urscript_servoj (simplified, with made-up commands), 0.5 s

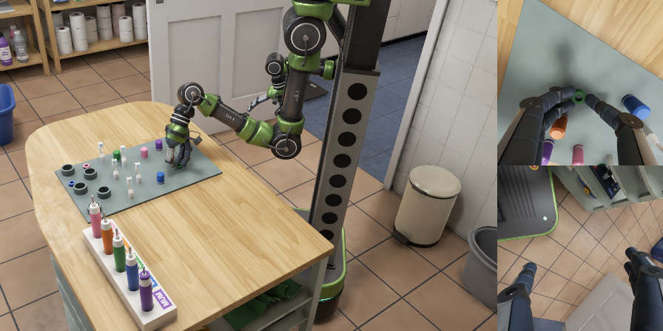R joints -1 -48 138 0 -109 0, 184 -220 760, 37 0 -93, 93 0 37, 126, tips 0 -75 146, 12 74 147, -12 74 147. L joints 6 -4 126 -34 -98 -132, 429 321 854, 0 0 -100, 39 92 0, 13, tips 0 16 145, 12 -15 147, -12 -14 146. Torso joints 566. Base. Camera 103 1579 1806, 6 -80 -59, -99 -12 6
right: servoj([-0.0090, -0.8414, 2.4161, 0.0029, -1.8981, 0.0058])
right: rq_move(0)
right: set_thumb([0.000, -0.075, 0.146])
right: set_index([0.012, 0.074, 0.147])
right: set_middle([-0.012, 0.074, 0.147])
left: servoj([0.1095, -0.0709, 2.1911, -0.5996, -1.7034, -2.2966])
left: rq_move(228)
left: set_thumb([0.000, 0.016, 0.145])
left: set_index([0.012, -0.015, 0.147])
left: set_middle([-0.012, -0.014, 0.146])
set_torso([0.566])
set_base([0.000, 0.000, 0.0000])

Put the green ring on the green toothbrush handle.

left: servoj([0.3865, 0.1182, 2.2029, -0.5071, -1.7832, -2.5518])
left: rq_move(255)
left: set_thumb([0.000, 0.010, 0.143])
left: set_index([0.012, -0.010, 0.146])
left: set_middle([-0.012, -0.010, 0.146])
set_base([0.000, 0.000, -0.0002])
